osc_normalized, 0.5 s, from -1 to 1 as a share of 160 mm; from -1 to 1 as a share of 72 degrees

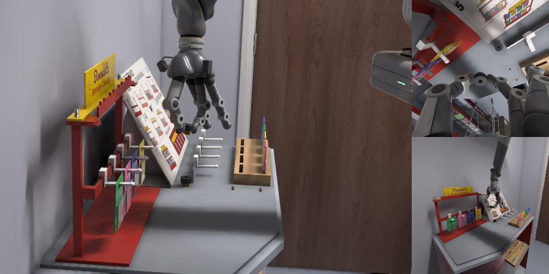R 556 -190 187, 4 19 -98, -79 -59 -15, 23, tips 0 -24 176, 30 102 173, 0 22 178, -30 109 169. Base. Camera 775 1271 564, -17 -95 -27, -99 17 4

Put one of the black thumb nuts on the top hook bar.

[-0.156, 0.038, 0.370, -0.043, -0.132, 0.597, 0.90, 0.000, 0.000, 0.000, 0.000, -0.036, 0.017, 0.000, -0.013, 0.000, 0.000, -0.008, 0.004, 0.000, 0.000, 0.000]
